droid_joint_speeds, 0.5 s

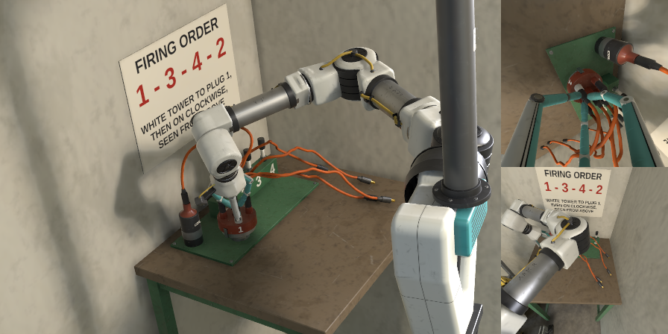R joints 100 47 -104 95 -117 95 -77, 605 -340 119, 25 -51 -82, 49 -67 56, 13, tips 0 -14 198, 9 8 198, -11 7 199. Torso joints 358. Base. Camera -255 1058 1125, 44 -76 -48, -89 -43 -13

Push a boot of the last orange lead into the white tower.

[0.04, 0.02, 0.01, 0.01, 0.02, 0.03, -0.03, 1.00, 0.000, 0.000, 0.000, 0.000, 0.000, 0.000, 0.000, 0.000, 0.000, 0.000, 0.000, 0.000, 0.000]
